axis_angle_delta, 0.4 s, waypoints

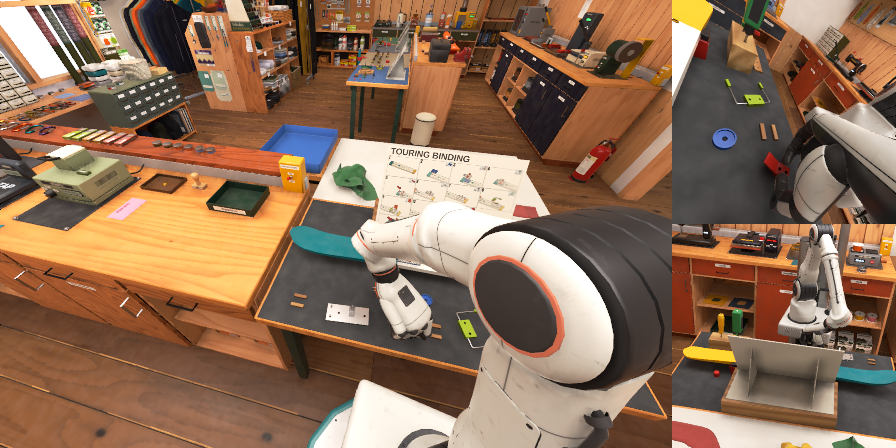R 354 113 12, 0 0 -100, -50 -87 0, 6, tips 24 47 155, 26 84 156, 9 64 90, -15 60 80, -31 60 72. Base. Camera 17 187 700, 66 25 -70, 36 -93 0

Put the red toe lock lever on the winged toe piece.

position: 2.1 0.6 4.5; rotation: -0.01 -0.02 1.00 25.8; gripper: 0.0; thumb: 0.1 0.8 -0.3; index: 0.1 -0.7 -0.3; middle: 0.0 0.0 0.0; ring: 0.0 0.0 0.0; little: 0.1 0.0 0.0
base: 0.0 0.0 0.0
